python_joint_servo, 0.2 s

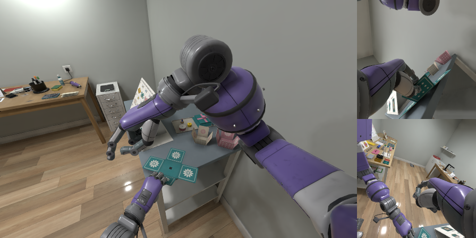R joints 80 28 -31 129 85 -98 16, 356 -17 343, -11 12 -99, 36 93 7, 0, tips 33 78 95, 29 110 121, 5 40 64, -10 38 59. L joints 22 22 -41 106 17 -6 -10, 431 -59 61, 59 -45 -67, -41 55 -73, 0, tips 15 -42 123, 21 -54 125, 4 -51 126, -12 -49 121. Torso joints 455. Base. Camera 158 -29 576, 76 -27 -60, -34 -94 0
right.servo_j([1.393, 0.484, -0.534, 2.245, 1.486, -1.714, 0.287])
right.gripper.move(0.000)
right.move_thumb(0.033, 0.078, 0.095)
right.move_index(0.029, 0.110, 0.121)
right.move_middle(0.005, 0.040, 0.064)
right.move_ring(-0.010, 0.038, 0.059)
left.servo_j([0.377, 0.379, -0.718, 1.858, 0.299, -0.110, -0.173])
left.gripper.move(0.000)
left.move_thumb(0.015, -0.042, 0.123)
left.move_index(0.021, -0.054, 0.125)
left.move_middle(0.004, -0.051, 0.126)
left.move_ring(-0.012, -0.049, 0.121)
torso.move(0.455)
base.move(0.000, 0.000, 0.000)

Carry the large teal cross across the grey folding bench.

right.move_thumb(0.033, 0.078, 0.096)
right.move_ring(-0.010, 0.037, 0.060)
left.servo_j([0.378, 0.380, -0.726, 1.833, 0.299, -0.085, -0.174])
left.move_thumb(0.015, -0.058, 0.116)
left.move_index(0.020, -0.043, 0.120)
left.move_middle(0.005, -0.046, 0.123)
left.move_ring(-0.012, -0.048, 0.121)
